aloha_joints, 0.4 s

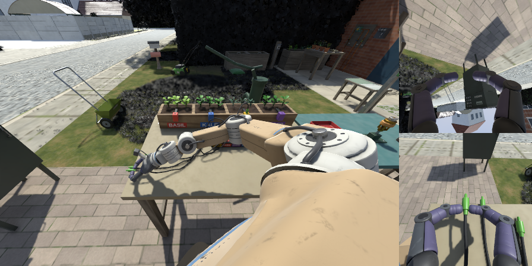R joints 58 37 -83 92 -16 -20 161, 537 -98 848, 61 56 -56, 68 -73 0, 8, tips 0 -13 129, 0 12 130. L joints 47 122 -60 123 -36 4 9, 307 566 990, 57 3 -82, 7 99 8, 25, tips 0 21 130, 0 -20 130. Torso joints 484. Base. Head -46 40. Camera 80 -59 1363, 53 -55 -64, -72 -70 0
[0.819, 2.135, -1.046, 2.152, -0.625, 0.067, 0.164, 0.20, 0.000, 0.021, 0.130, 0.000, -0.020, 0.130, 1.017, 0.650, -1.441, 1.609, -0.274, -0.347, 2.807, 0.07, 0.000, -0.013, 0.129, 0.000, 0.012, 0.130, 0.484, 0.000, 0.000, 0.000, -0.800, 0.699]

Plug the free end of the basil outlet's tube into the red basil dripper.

[0.819, 2.134, -1.048, 2.151, -0.623, 0.066, 0.163, 0.19, 0.000, 0.021, 0.130, 0.000, -0.021, 0.131, 1.234, 0.722, -1.371, 1.686, -0.640, -0.273, 2.755, 0.00, 0.000, 0.001, 0.121, 0.000, -0.009, 0.116, 0.485, 0.000, 0.000, 0.000, -0.800, 0.699]
